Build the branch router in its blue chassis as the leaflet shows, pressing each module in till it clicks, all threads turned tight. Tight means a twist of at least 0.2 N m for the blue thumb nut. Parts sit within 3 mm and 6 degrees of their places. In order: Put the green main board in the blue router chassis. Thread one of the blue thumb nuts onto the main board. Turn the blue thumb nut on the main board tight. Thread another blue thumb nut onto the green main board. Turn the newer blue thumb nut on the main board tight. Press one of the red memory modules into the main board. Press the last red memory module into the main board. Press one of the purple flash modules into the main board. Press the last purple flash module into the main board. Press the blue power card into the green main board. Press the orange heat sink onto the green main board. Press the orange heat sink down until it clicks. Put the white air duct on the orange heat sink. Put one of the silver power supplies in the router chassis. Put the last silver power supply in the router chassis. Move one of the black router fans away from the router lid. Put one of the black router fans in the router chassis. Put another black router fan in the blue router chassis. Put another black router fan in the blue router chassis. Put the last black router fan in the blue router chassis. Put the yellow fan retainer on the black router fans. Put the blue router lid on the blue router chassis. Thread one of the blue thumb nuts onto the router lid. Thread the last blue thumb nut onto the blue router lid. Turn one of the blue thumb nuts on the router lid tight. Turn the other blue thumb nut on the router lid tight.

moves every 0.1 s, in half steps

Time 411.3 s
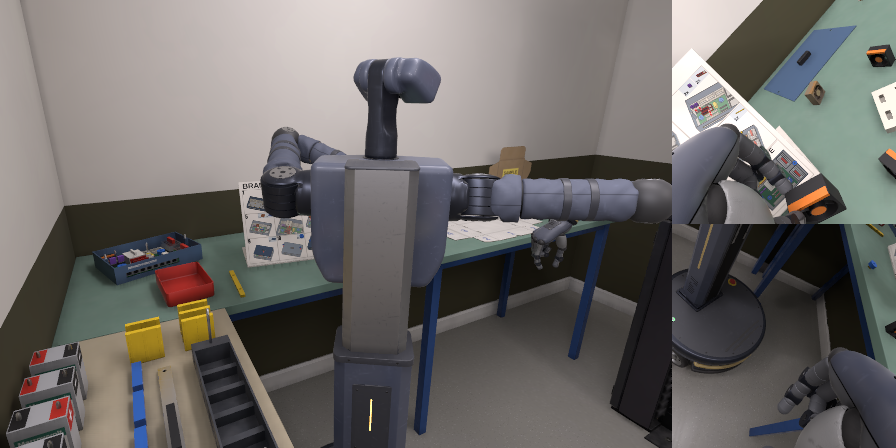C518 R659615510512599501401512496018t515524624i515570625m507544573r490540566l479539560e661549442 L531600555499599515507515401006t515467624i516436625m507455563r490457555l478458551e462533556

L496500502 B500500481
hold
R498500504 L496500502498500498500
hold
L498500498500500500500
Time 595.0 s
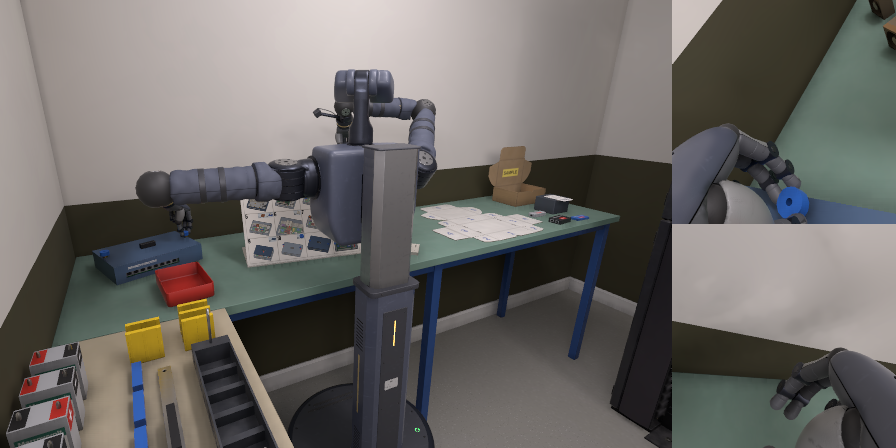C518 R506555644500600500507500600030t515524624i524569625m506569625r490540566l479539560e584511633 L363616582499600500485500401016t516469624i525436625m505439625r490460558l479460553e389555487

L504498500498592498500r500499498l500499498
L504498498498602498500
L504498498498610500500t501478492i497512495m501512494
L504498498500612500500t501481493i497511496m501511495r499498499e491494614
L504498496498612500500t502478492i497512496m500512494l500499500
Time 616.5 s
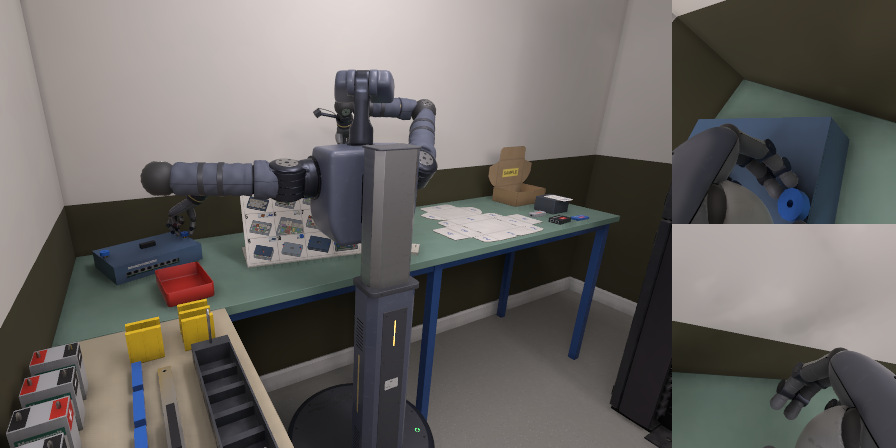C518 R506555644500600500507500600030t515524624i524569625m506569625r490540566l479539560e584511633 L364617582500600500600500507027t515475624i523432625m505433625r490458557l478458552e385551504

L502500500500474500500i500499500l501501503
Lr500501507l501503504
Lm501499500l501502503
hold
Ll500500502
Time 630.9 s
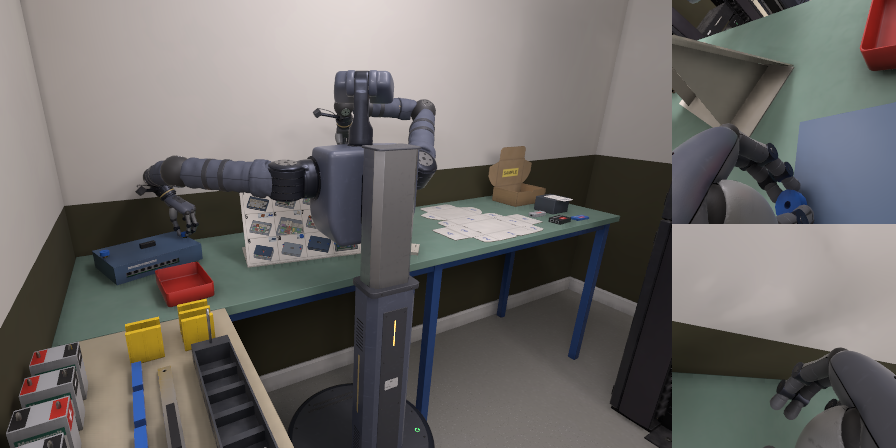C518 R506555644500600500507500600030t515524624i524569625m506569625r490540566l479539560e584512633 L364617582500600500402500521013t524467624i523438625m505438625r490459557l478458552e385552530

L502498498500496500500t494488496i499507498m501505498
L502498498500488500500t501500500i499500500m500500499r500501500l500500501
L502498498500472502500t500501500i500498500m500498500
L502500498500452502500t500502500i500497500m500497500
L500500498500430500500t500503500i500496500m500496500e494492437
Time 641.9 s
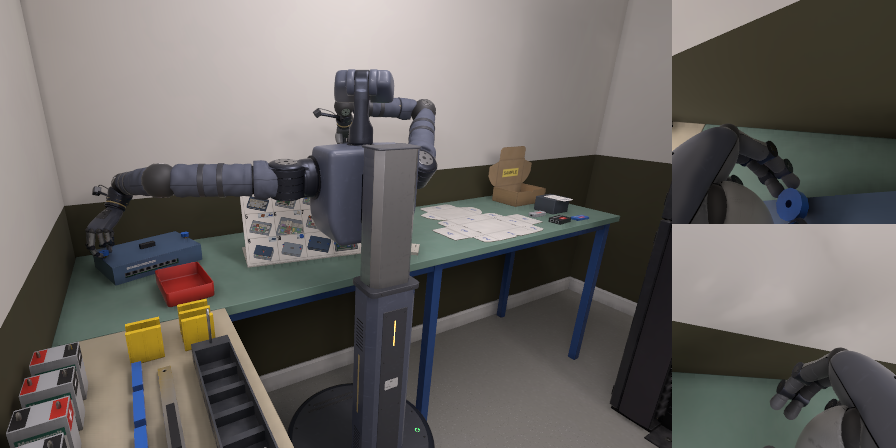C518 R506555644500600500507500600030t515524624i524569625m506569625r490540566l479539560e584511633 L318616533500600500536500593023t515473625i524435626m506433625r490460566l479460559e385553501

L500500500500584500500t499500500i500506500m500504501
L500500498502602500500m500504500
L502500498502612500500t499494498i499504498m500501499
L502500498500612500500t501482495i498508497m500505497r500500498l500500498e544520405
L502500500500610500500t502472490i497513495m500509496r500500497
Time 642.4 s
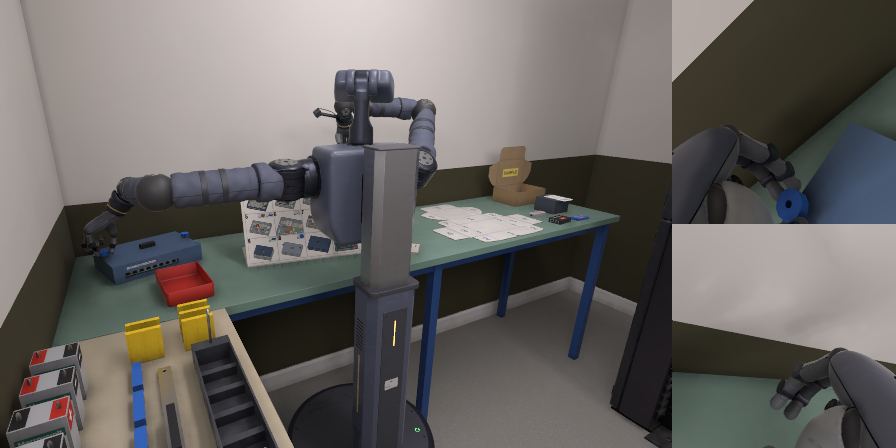C518 R506555644500600500507500600030t515524624i524569625m506569625r490540566l479539560e584512633 L318616533501600500596499529020t516472624i524437626m506437625r490460566l479460559e393556477

L502500500502608500500t502470489i497516494m499511495l500500497
L500498498502596500500t502472489r500500497e527498456
L500498498502584500500t502473490m499512495r500500497l501500498
L500498498502576500500l501499498
L500498498502574500500i497516494r500500497l500499498
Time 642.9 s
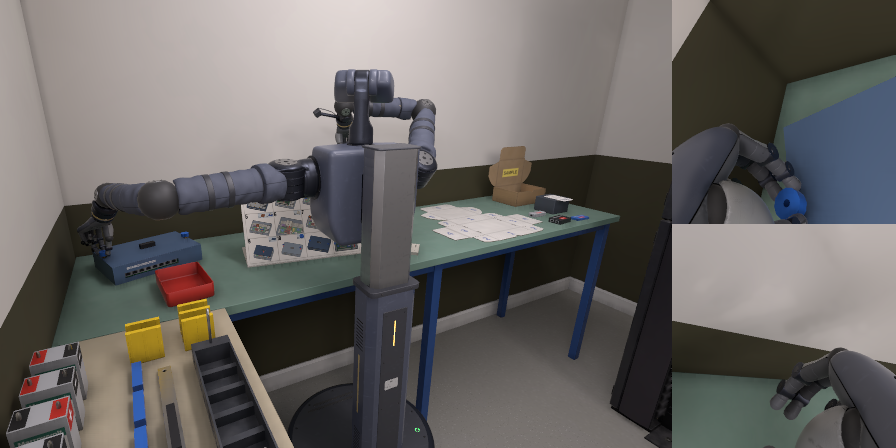C518 R506555644500600500507500600030t515524624i524569625m506569625r490540566l479539560e584511633 L319616533501600500585499448017t516469624i524438626m505437625r491460561l479460555e399557468

L500498498500574500500
L500498498500574500500r500500497l500500498
L498500498502576500500
L500500498502582500500r499499498l500499498
L500498500502576500500
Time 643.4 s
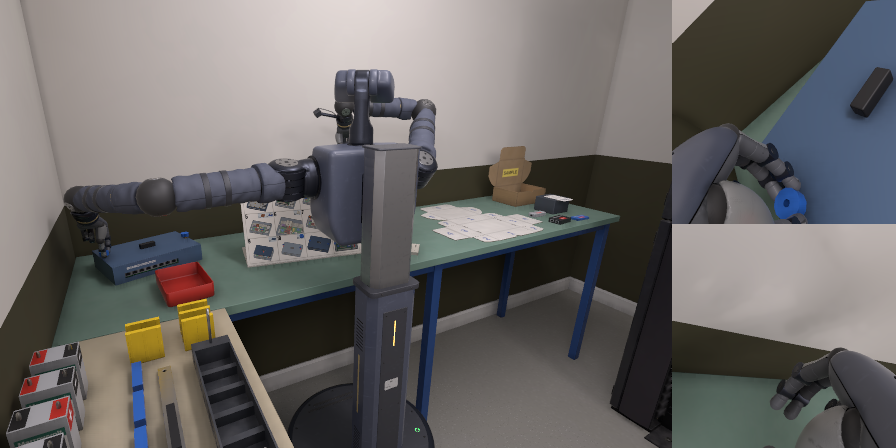C518 R507555644500600500507500600030t515524624i524569625m506569625r490540566l479539560e584511633 L319616532500600499531500405017t516469624i524438626m505437625r490460558l479459552e394557476

L498498500502546500500
Lr500499499l500499499
hold
hold
L500498500500488500500t500482494i498511497m500508497
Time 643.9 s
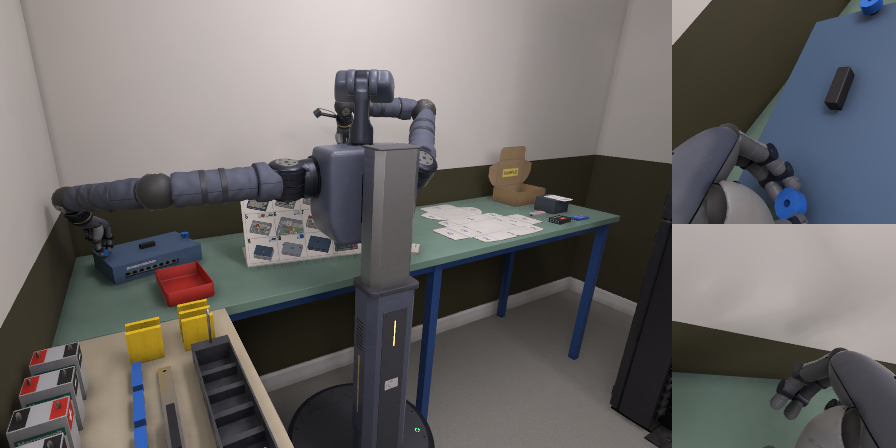C518 R506555644500600500507500600030t515524624i524569625m506569625r490540566l479539560e584511633 L319616532500600500511500401017t516469624i524438626m505437625r490459557l478458551e391556482

L500498500500474500500t500496499i500503499m500502499
L500500500498452500500t501501500i500499500m500499500
L500500498498434500500t501502500i500497500m500498500
L500500498500426500500t501503500i500496500m500497500e529510450
L500500500502426500500t500504500i500496500m500497500
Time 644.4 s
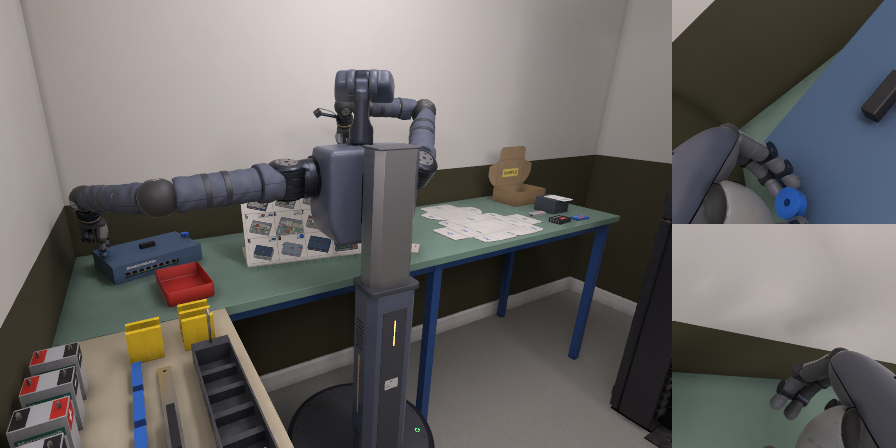C518 R507555644500600500507500600030t515524624i524569625m506569625r490540566l479539560e584511633 L319616532500600499555499416023t516472624i524434626m505433625r490459557l478458551e397558471

L500498500502426500500t500503500m500498500
L500500500500426500500i499498500m500499500r500500501l500501501
L500500502500426500500r500502503l500502503
L500498502500424500500t499500500m501500500r500501506l501502505
L498498502500418500500l500501503
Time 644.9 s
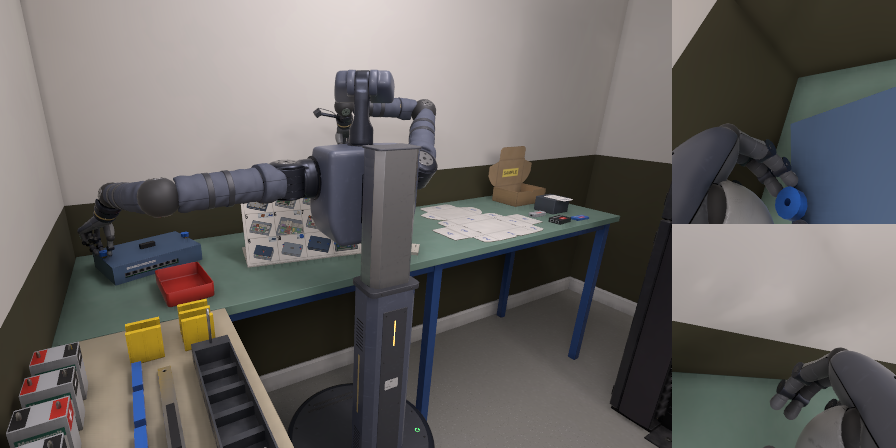C518 R506555644500600500507500600030t515524624i524569625m506569625r490540566l479539560e584512633 L319616533501600500595499469028t516475624i523431626m506432625r490460560l478460554e398556468

L498500500500410500500r500500503l501502503
L500502500500402500500r500500502l501502503
L498500500498394500500r500500502
L498500500498388500500r500500502
L500500502498386500500r500500502l500500501e459500602
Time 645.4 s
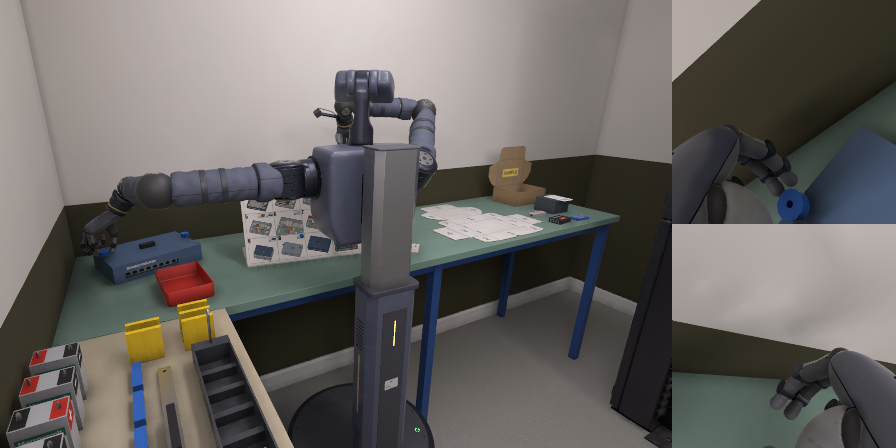C518 R506555644500600500507500600030t515524624i524569625m506569625r490540566l479539560e584512633 L318616532500600501582500557028t515475624i523431626m506432625r490460564l479462558e390555484

L502500500498386498500r500500502l500499501
Re498500500 L502498500500386498500e474496619
L502500500500412498500
L500496502498456500500
hold
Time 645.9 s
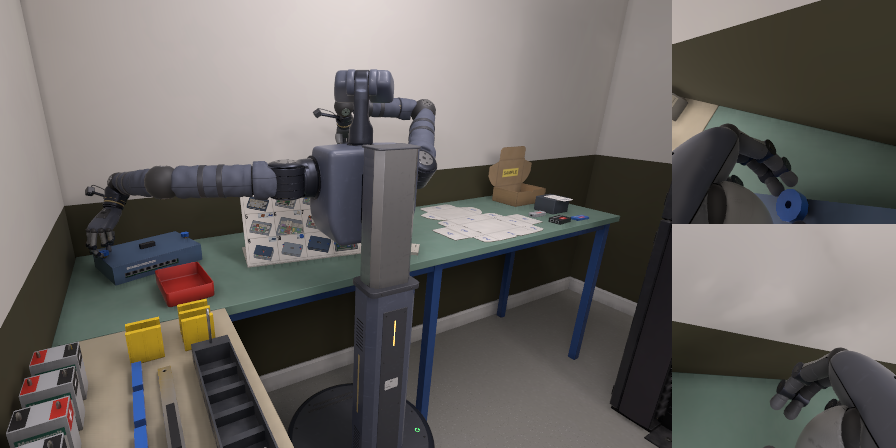C518 R506555644500600500507500600030t515524624i524569625m506569625r490540566l479539560e584511633 L318616533500600500515500599028t515475624i523431626m506432625r490460566l479461559e384555508

L502500498
hold
L500500500500506500500t500495500i501507499m500505500
L500500502500516500500
L500500500500536500500t500495500i500506500
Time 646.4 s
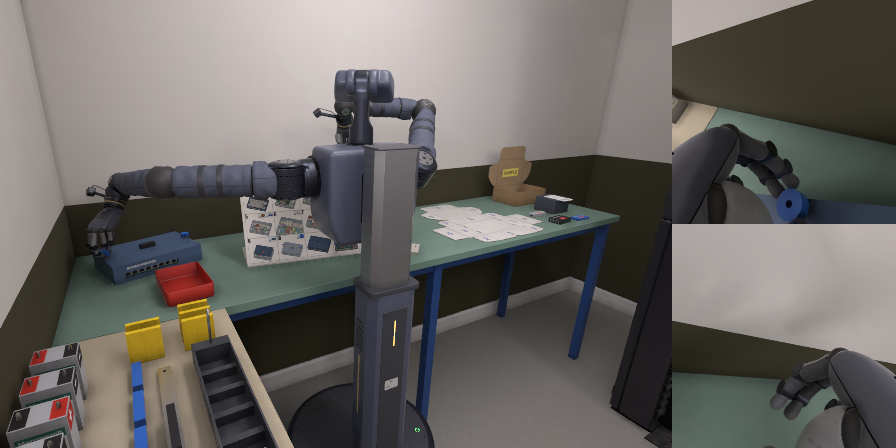C518 R506555644500600500507500600030t515524624i524569625m506569625r490540566l479539560e584511633 L318616533500600500520500598022t515472624i524436625m506435625r490460566l479461559e384555506

L500498498502558500500t500499500i499500500m499500500
L500498498502580500500t500489497i499504498m500504498r500500499l500500499
L500500498500598500500t501479493i498510496m500509496r500500497l500500497
L502500498500608500500t501472489i498513495m500512494
L502498498500612500500m499512495r500500497l501499497
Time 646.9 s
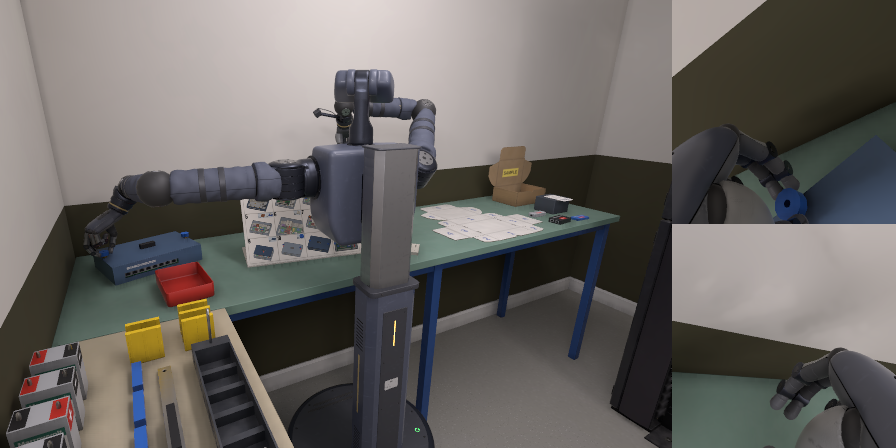C518 R506555644500600500507500600030t515524624i524569625m506569625r490540566l479539560e584511633 L318616533500600500582500557017t517470624i523437625m506436624r490460564l479461557e390555485

L500498498500612500500i499513496r500500497l501499498e544504413
L500498496502610500500r500500497l501499498
L500498496502602500500t500475490m500512495r500500497l500500498
L500498498502588500500r500500497l500500498
L500498498502576500500
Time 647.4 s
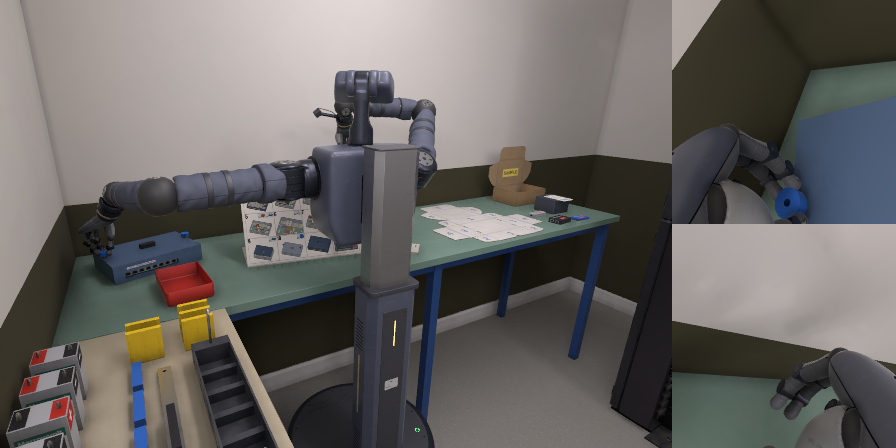C518 R506555644500600500507500600030t515524624i524569625m506569625r490540566l479539560e584512633 L319616533501600499594499467017t517469624i524437625m506436624r490460559l479460554e398556469

L500498498502572500500i497513496m500513495r500499498l500499498
L498498498502572500500
L498498498500572500500
L498500498500574500500t500475490r499499499l500499499
L500500498500580500500
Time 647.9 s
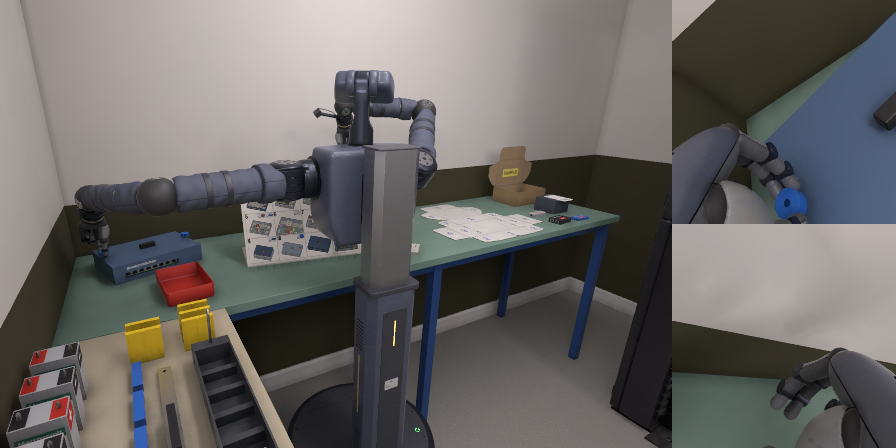C518 R506555644500600500507500600030t515524624i524569625m506569625r490540566l479539560e584512633 L319616533500600499553499415017t516469624i524437625m507436625r490459557l479459552e396556471

L500500498502584498500
L498498500502564498500r500499499
L498498502502530500500
L500498500
hold
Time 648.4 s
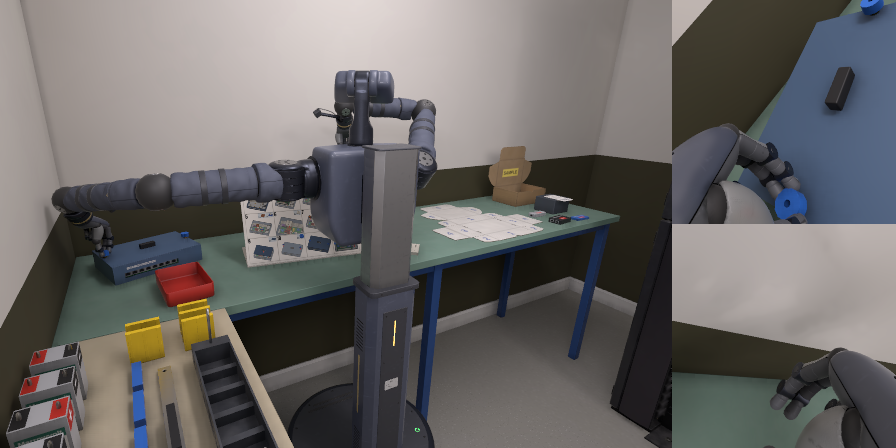C518 R506555644500600500507500600030t515524624i524569625m506569625r490540566l479539560e584512633 L319616532500600501511501401017t516469624i524438625m507436625r490458556l478458551e391556482

hold
L500498500498500500500
L500498500498498500500t500482494i499509497m499509496r500499500
L500498500500488500500t500495499i500503499m500503499r500499500
L500498498500474500500t500501500i500499500m500499500r500501500
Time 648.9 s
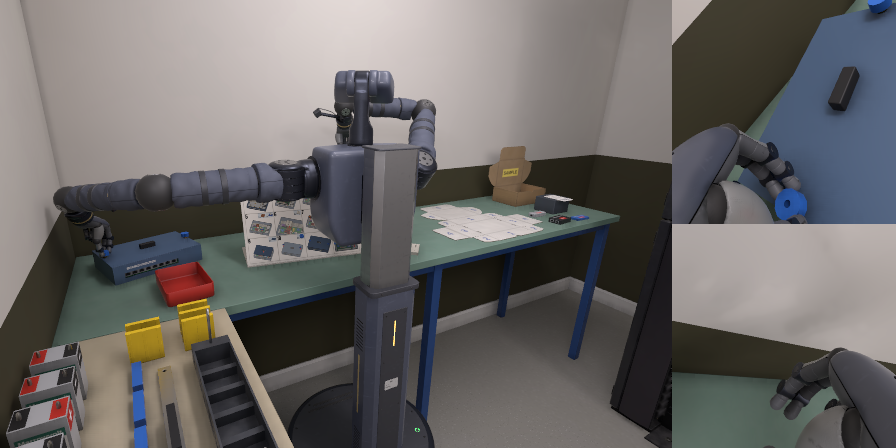C518 R506555644500600500507500600030t515524624i524569625m506569625r490540566l479539560e584512633 L319616533500600500518500402019t515470624i524437625m506436625r490457556l478458551e391556481

L500500498500450500500t500502500i500497500m500498500r500501500
L500500496500432500500t501503500i499496500m500497500
L500500498500426500500m500497500e529502454
L500500500500426500500t500502500i499498500
L500500500500428500500
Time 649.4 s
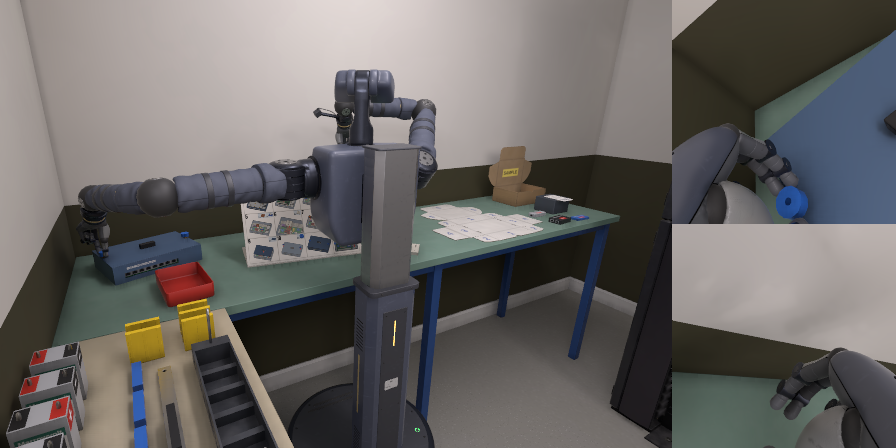C518 R506555644500600500507500600030t515524624i524569625m506569625r490540566l479539560e584511633 L319616532500600500571500430026t516474624i523433625m507431625r490458556l478458551e398556469

L500500500500428500500
L500498502500426500500m500501500
L500498502500426500500e491500509
L498500500500420502500
L498500498500410502500
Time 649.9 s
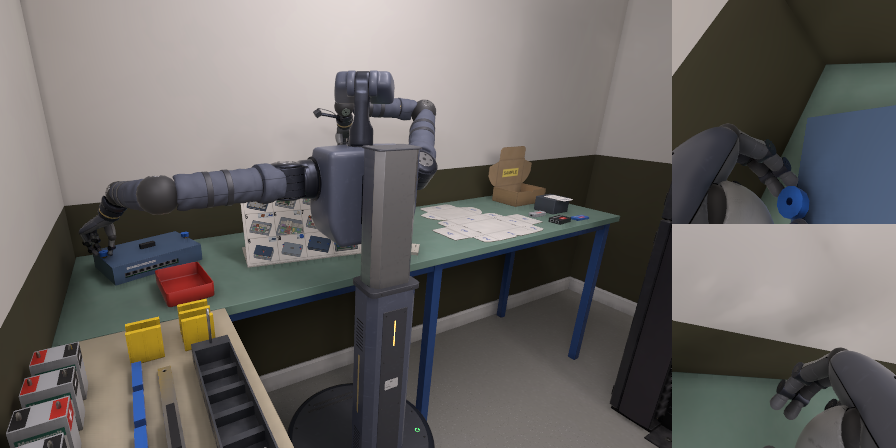C518 R506555644500600500507500600030t515524624i524569625m506569625r490540566l479539560e584512633 L319616532500600500600500493026t516474624i523432625m507432625r490458556l478458551e397555470

L498500500500402500500t500501500r500500501l500501501
L500500502500394500500m500499500r500502503
L500500502500388500500i501500500r500501506l500502505
L500500502498386498500i501499500l500501504e459504602
L500502500498386498500t499500500r500500503
